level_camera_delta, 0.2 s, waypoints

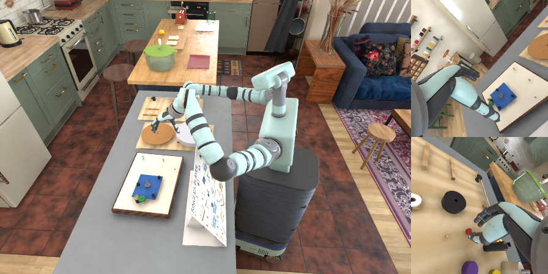R -168 1045 1481, 0 100 0, -66 0 75, 23, tips 13 22 104, 20 57 105, 6 57 105. L -160 699 801, 0 100 0, 99 0 -12, 81, tips 13 10 103, 18 -89 104, 3 -90 105. Base. Camera 1089, 1 68 74, 100 -1 0

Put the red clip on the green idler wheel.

R499514501500501500501t500500500i500500500m500501500 L500500500500500500500 B500500500
